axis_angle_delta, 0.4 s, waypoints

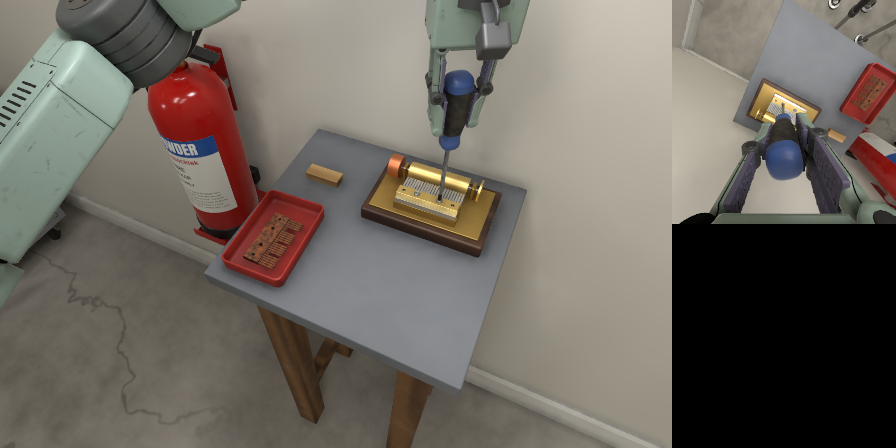R 549 -489 218, 0 0 -100, -8 100 0, 29. Base. Camera 116 -397 547, 62 8 -78, 7 -100 -5

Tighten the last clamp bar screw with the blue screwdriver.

position: 0.1 0.0 -0.3; rotation: 0.00 0.00 -1.00 43.3; gripper: 0.0
base: 0.0 0.0 0.0
